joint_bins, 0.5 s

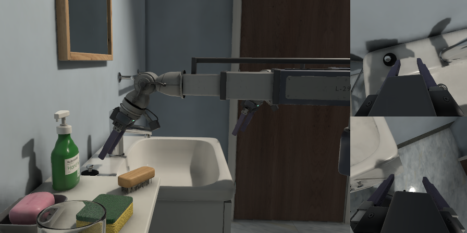R joints -16 39 39 0 -65 0, 607 -10 873, 40 11 -91, 27 -96 0, 80. L joints 37 110 82 0 -59 0, 624 598 886, 42 31 -85, 59 -81 0, 46. Torso joints 600. Camera -231 1111 1152, 73 -67 -16, -67 -74 1

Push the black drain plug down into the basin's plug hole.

128 128 128 128 128 128 255 147 140 141 137 113 107 147 128
